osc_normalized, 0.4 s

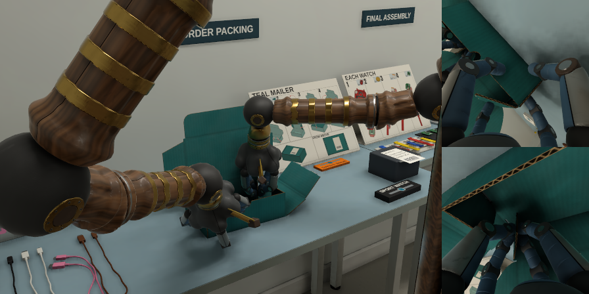R 648 -87 44, 28 -18 -94, 93 27 23, 1, tips 0 -9 177, 11 3 178, 1 12 178, -10 0 176. L 556 104 56, 60 -43 -67, -72 9 -69, 106, tips 0 45 179, 41 4 177, 0 -81 178, -45 -8 178. Base. Camera -293 558 590, 82 -46 -34, -50 -87 -4

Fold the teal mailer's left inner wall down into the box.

[0.002, 0.003, -0.003, 0.000, 0.000, 0.000, 1.00, 0.000, 0.000, 0.000, 0.000, 0.000, 0.000, 0.000, 0.000, 0.000, 0.000, 0.000, 0.000, 0.006, -0.003, -0.001, -0.005, -0.003, 0.016, -0.06, 0.000, 0.000, 0.000, 0.000, 0.000, 0.000, 0.000, 0.000, 0.000, 0.000, 0.000, 0.000, 0.000, 0.000, 0.000]
